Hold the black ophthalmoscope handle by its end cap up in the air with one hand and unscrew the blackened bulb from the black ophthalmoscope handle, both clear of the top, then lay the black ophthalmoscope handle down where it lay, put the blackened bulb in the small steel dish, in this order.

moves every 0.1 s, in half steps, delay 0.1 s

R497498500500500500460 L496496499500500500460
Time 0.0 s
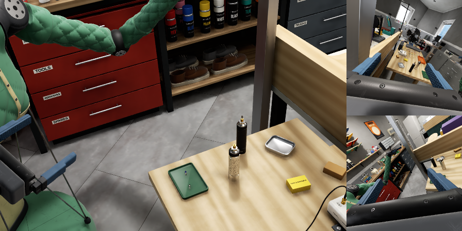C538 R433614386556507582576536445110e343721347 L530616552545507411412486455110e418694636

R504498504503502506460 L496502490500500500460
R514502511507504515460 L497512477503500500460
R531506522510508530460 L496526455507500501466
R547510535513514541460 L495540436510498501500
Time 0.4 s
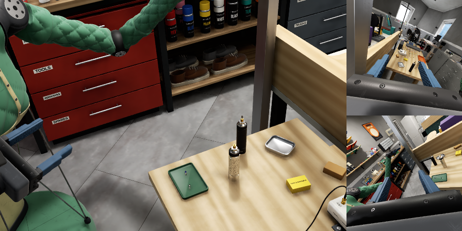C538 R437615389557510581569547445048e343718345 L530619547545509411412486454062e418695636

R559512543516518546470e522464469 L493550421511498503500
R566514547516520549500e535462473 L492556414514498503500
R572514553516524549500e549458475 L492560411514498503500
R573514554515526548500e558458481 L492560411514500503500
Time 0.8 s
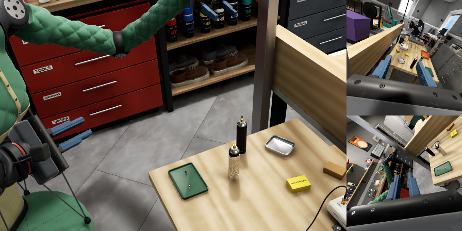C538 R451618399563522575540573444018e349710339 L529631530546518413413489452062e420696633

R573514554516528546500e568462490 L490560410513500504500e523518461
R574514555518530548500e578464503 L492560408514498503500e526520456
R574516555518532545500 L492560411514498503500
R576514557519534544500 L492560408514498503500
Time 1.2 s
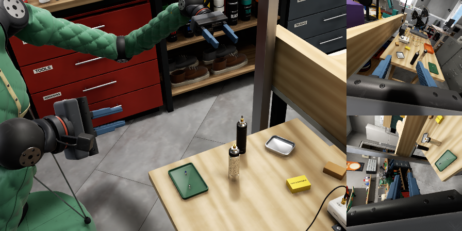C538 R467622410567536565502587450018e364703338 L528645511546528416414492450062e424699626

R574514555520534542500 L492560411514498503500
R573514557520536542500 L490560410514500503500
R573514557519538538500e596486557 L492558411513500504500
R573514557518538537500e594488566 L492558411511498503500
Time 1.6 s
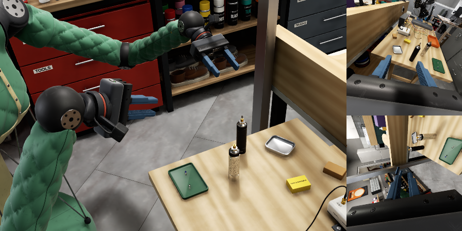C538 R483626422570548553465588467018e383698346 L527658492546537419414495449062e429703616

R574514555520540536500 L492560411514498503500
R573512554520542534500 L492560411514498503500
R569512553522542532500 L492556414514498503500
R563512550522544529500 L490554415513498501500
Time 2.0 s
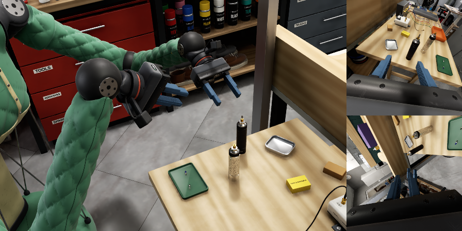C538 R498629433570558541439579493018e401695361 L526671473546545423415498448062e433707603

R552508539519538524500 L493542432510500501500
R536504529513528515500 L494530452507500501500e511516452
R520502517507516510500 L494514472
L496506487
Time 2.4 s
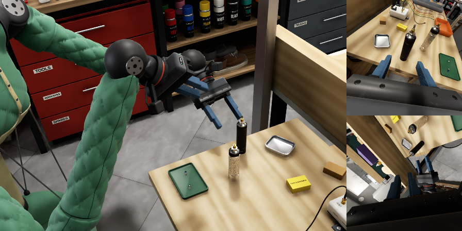C538 R507631440570564533430569515018e410694371 L525679463546549426415500447062e435710594

R499496499
hold
L497498500501500501500
hold
L499496499
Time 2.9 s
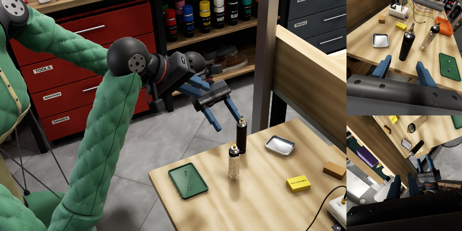C538 R507631440570564532429569515018e410694371 L525679463546550426415500447062e436710593

R497494497
hold
hold
R496498499
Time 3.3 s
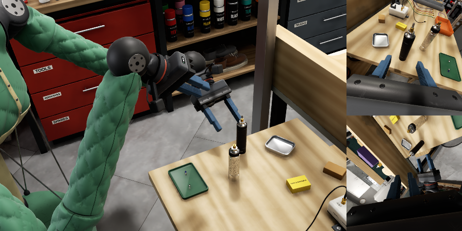C538 R507631440570564532429569515018e410694371 L525679462545550426415500447062e436710593

hold
L500498497
L504506490
L508518480
L515528470
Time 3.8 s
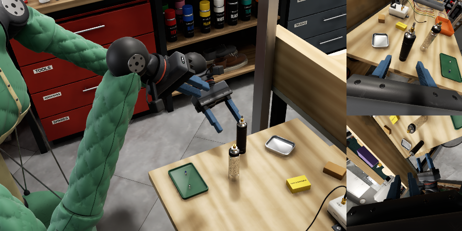C538 R507631440570564532429569515018e410694371 L526681460545550426415500447062e436711591

L519534463
L521532461
L518528464500498497500
L515520473
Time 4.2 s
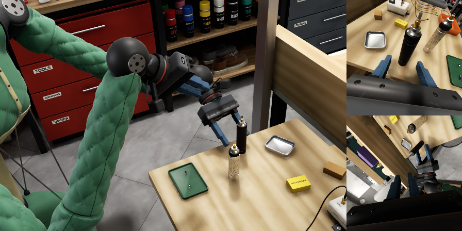C538 R507631440570564533429569515018e410694371 L531688453546550427415500447062e437713585

L512516476
L510508484500500500500
L503504491
R497496500
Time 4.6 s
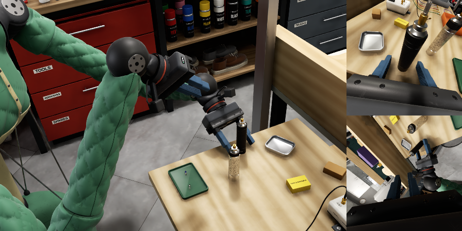C538 R507631439570564532429569515018e410694371 L533691450546550427415500447062e437713582

hold
L499496499500500500460
L499496499500500500460
L499496499500500500460
L497496500500500500460
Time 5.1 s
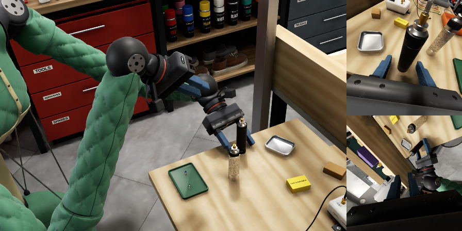C538 R507631439570564532429569515018e410694371 L533691449546550427415500447039e437714581

L497496500500500500472
hold
hold
hold
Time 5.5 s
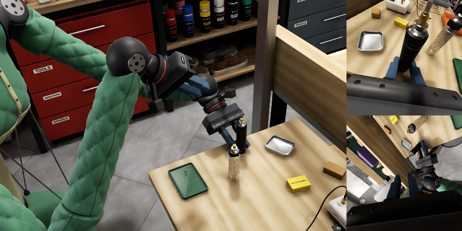C538 R507631440570564533429569515018e410694371 L533691449546550427415500447027e437714581

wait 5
L496494499
hold
L497494500
hold
hold
R501500501506504503500 L499480499
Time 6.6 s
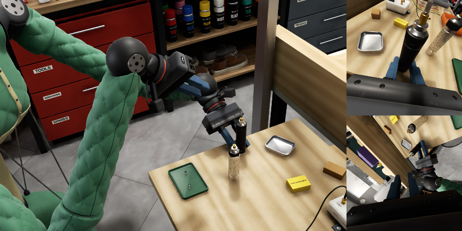C538 R507631440570564533429569515018e410694371 L533691449546550427415500447027e437713581

R506504503510510504500 L499460499501500499500
R507506504516514507500 L501438501508506489500
R509506506520518508500 L506428506517510477500
R510510507523520511500 L510432507522514469500
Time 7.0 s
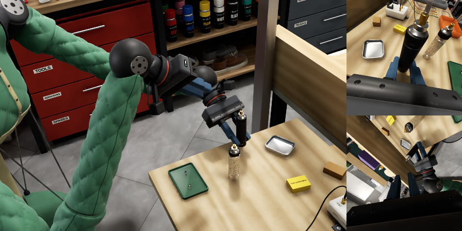C538 R509632440570564533428563529018e411697376 L534680450548550428414510450027e443707582

R511512508523522511500 L511446508525518463500
R514512508524522510500 L511458505528518460500
R517514508524520510500 L513460507528518460500
R517516508523520511500 L511462505528518460500
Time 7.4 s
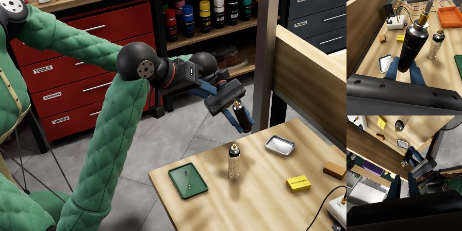C538 R512636442570564533430551550018e411701384 L537671451553550431416542466027e450697587

R514512508521522510500 L513464507528518460500
R510508507521522510500 L511464505528518460500
R507506504521520510500 L511464505526516464500
R507506504517516508500 L507472504519512474500
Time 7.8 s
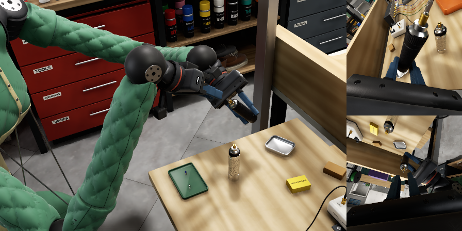C538 R515638444570564533435537567018e412705392 L540664453558548434429569487027e455687592

R507506504511512505500 L503480503512510481500
R504502501506506503500 L500488500
L499494499503502497500
hold
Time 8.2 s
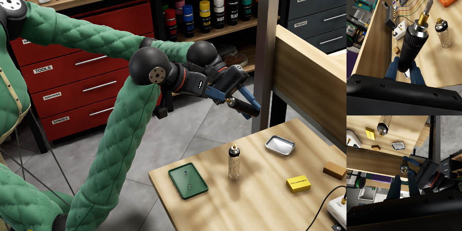C538 R517640444570564533438531572018e412706395 L541662453559547434434575494027e456684593

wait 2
L497496500
R499498499503502500497
R500500500504504501500
R503506503509508503500
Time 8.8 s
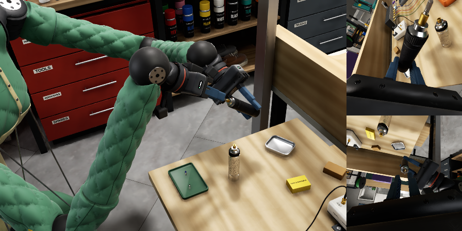C538 R517640444570564533438530573018e412706396 L540662453559547434434575494027e456684593

R507510504511510505500
R510512507511510505500
R513512507
R511510505503504500500
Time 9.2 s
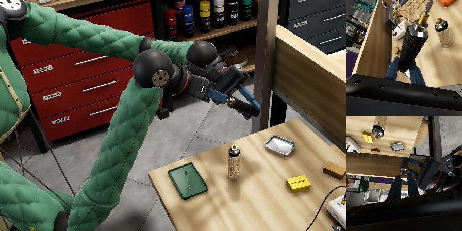C538 R519642446570564533442523578015e412708400 L540662453559547434434575494027e456684593

R507506504
R501502501
R499498499
hold
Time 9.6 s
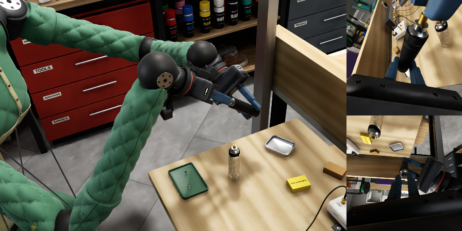C538 R521644447570564532443523579015e412709400 L540662453559547434434575494027e456684593

R499496499500500500494
hold
R496496499500500500495
R496496499500500500497
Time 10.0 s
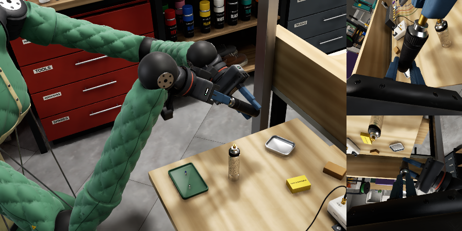C538 R521644447570564532443522579005e412708400 L541662453559547435434575494027e456684593

R496496499500500500497
hold
hold
hold
R499496499483484492500
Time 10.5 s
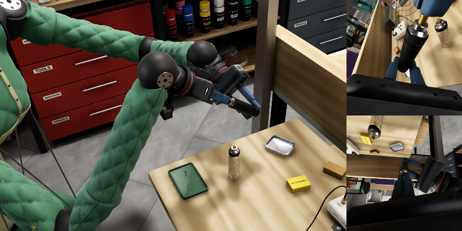C538 R521644447570564532443522579003e412708400 L540662453559547434434575494027e456684593

R499496499464466482500
R497496497442446471500
R497496497426432464500
R497496497416424460500
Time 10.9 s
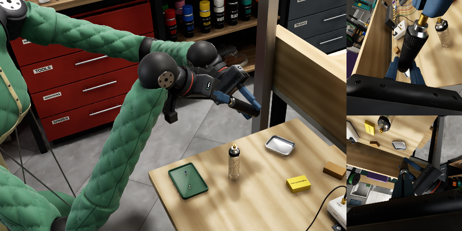C538 R521644447570563532430552549003e411702384 L541662453559547435434575494027e456684593

R497496497415422462500 L497496500499500499500
R496496499415422462500 L497496500
R496496499416422460500
R496496499415422459500
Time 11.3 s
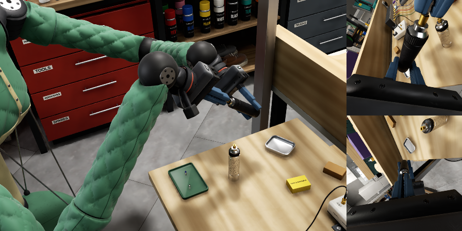C538 R521644447570564532443577470003e409687363 L541662453560547435434575494027e456684593

R497496497413422460500
R497496497415422462500
R497496497413420460500
R497496500416422460500
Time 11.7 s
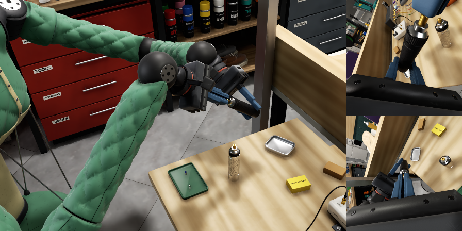C538 R521644446570564532497547412003e408671348 L541662453560547435434575494027e456684593

R497496500415420459500
R497496500416422460500
R497496497413422460500
R499496499413422460500
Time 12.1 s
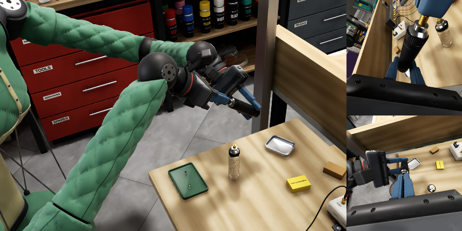C538 R521644447570564533553484417003e407655339 L541662453560547435435575494027e456684593

R497496500413422460500
R497496500413420460500
R497496500415422462500
R497496500413422460500
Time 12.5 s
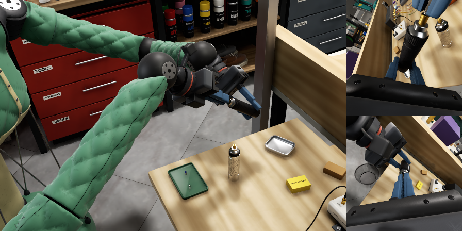C538 R521644446570564532571431483003e406641334 L541662453560547435435575494027e456684593

R497496500415422459500
R497496500415422459500
R496496499415422462500
R496494499415422462500
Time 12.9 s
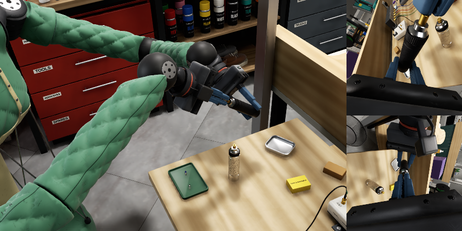C538 R521644446570563533536429560003e404628331 L541662453560547435434575494027e456684593

R497494500413422460500e500434497 Le501502493
R496494499413424460500
R496494499413424460500
R496494499413422460500
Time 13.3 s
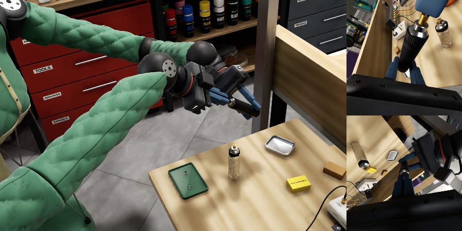C538 R520644446570564532476478595003e403614330 L540662453560547435434575494027e456684593

R496494499417426462500
R496492499434440470500
R494492500456460479500
R496494499477480489500
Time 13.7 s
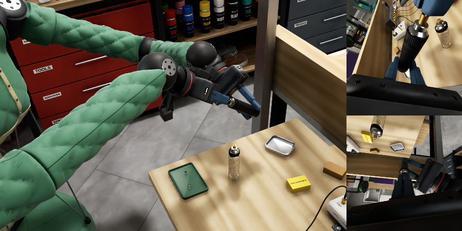C538 R520644446570564533437533570003e402605330 L540662453560547435434575494027e456684593

hold
R496494499
hold
R497496500500500500500
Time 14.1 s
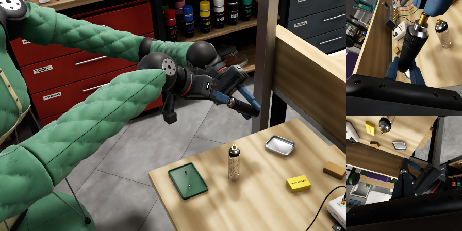C538 R520644446570564533434540564003e402604330 L540662453560547435435575494027e456684593

hold
hold
R497496500
R497496500500500500500
hold
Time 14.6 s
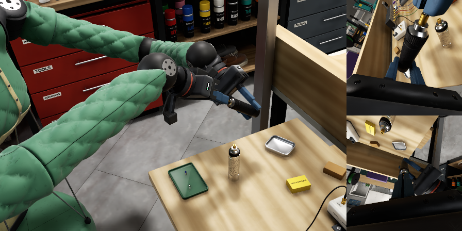C538 R520644446570564533434540563003e402604330 L540662453560547435435575494027e456684593

R497496500
hold
R497496500500502500511
hold
hold
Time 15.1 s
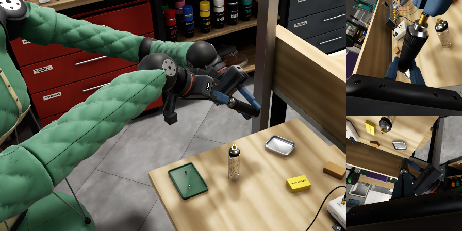C538 R520644446570564533434540563014e402604330 L540662453560547435435575494027e456684593

hold
hold
R497496503511510505500
R496494501528526514500
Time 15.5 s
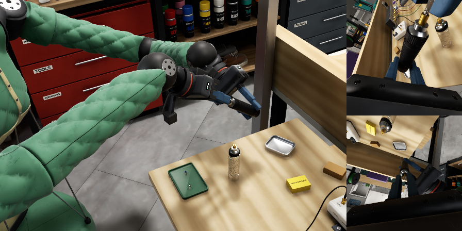C538 R520644446570564533435538566014e402604330 L541662453560547435434575494027e456684593

R496494501550546523500
R497496500570564531500
R499498501581574537500
R499498501584576540500
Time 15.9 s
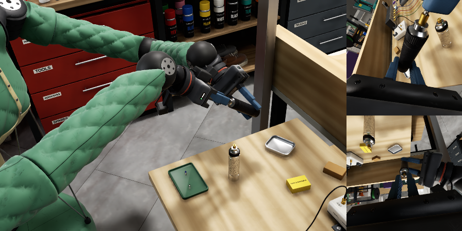C538 R520643446570564532466490594014e403615329 L541662453560547435434575494027e456684593

R499498501587578540500e510566510 Le501502493
R497498500584578537500
R497498500585578538500
R499498501585578538500
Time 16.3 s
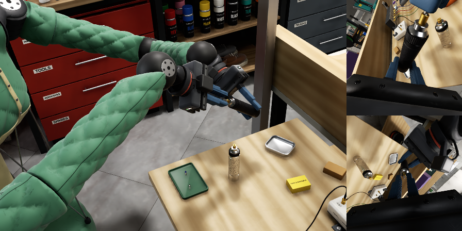C538 R520644446570564532527435571014e404627331 L540662453560547435434575494027e456684593

R500498500587578540500
R499498501587578540500
R499496501585578538500
R497496503585578538500e510570527 L497496500
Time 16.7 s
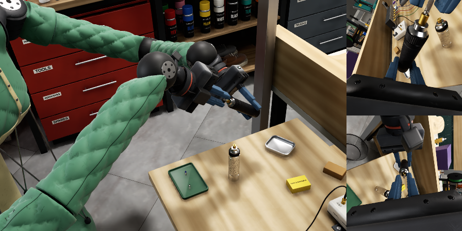C538 R520644446570564533568427497014e405642334 L541662453560547435434575494027e456684593

R499498501585578538500
R499498501587578540500
R499498501584578540500
R499498501584578540500
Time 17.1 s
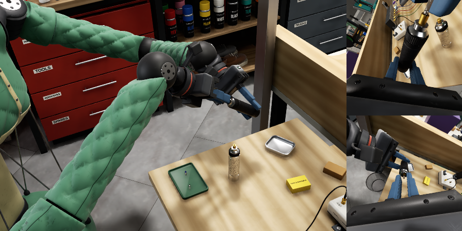C538 R520644446570564533561472425014e406656339 L540662453560547435434575494027e456684593

R499498501585578538500
R497498500585578538500
R497498500584578540500e508572549
R499496501584578540500
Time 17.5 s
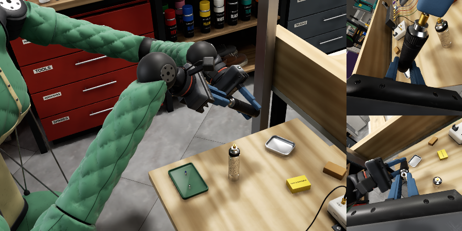C538 R520644446570564533509538408014e408671348 L540662453560547435434575494027e456684593

R499496501583578538500
R499498501584578540500
R499498501584578540500
R500498500585578538500
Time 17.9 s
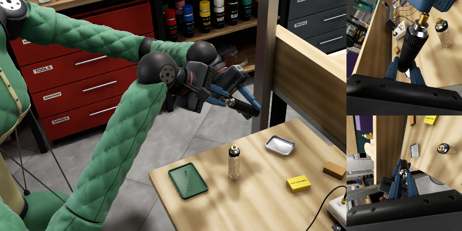C538 R520644446569564533451575456014e409686362 L541662453560547435434575494027e456684593

R499498501585580538500
R497498500584580540500
R499496501583578538500
R499496501585578538500
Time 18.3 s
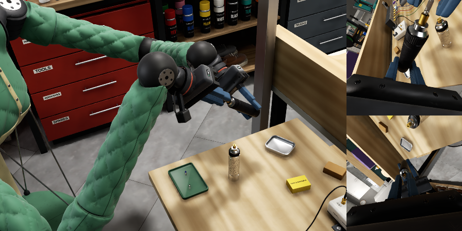C538 R520644446570564532429560536014e411701382 L541662453560547435434575494027e456684593

R497498500574566533500
R497498500550548523494
R499496499530530515500
hold
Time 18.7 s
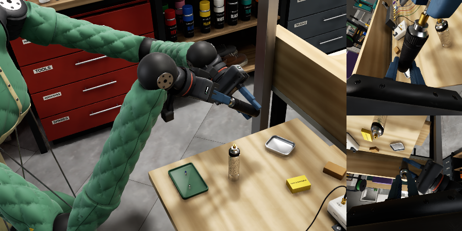C538 R520644446570564532442523578006e412708399 L541662453560547434434575494027e456684593

R499496499503502500497
hold
hold
hold
R497496500489490495500
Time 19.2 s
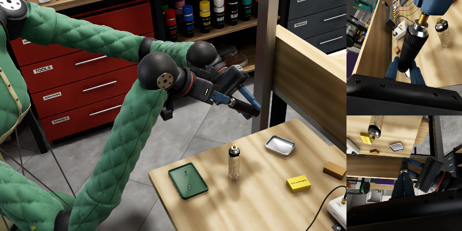C538 R521644446570563533443522579004e412708400 L541662453560547435434575494027e456684593

R496496499473476488500
R497496497450454477500
R497496497430436469500
R497496497419426463500
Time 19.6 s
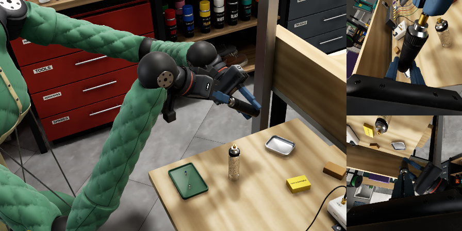C538 R521644447570564532431547555004e411702386 L541662453560547435434575494027e456684593

R496496499416424460500
R496496499416424460500
R499496499416422460500
R499496499415420462500
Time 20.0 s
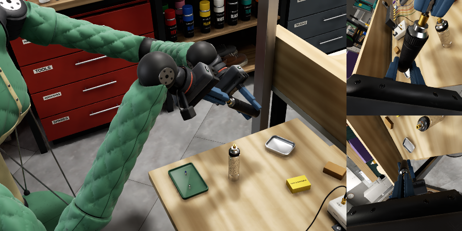C538 R520644447570564532440577478004e410688364 L541662453560547435434575494027e456684593

R497496497413422460500
R497496497416422460500
R497496497415420459500
R499496499415422459500
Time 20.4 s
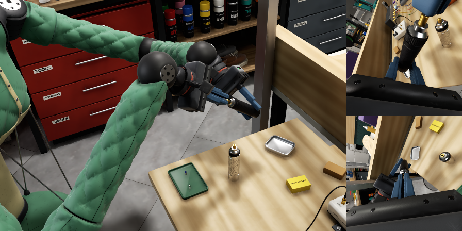C538 R520644446570564532491552415004e408672349 L541662453560547435434575494027e456684593

R497496500415422459500
R497496500413422460500
R497496500413420460500
R499496499413422460500
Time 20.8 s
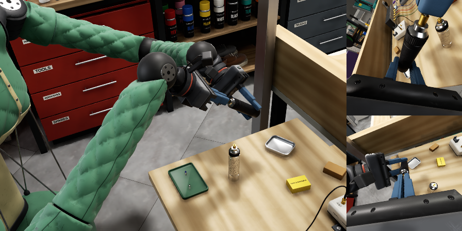C538 R520644446570564532549490413004e407657340 L541662453560547435434575494027e456684593

R499496499413422460500
R497496500413422460500
R497496500413422460500
R497496500416422460500
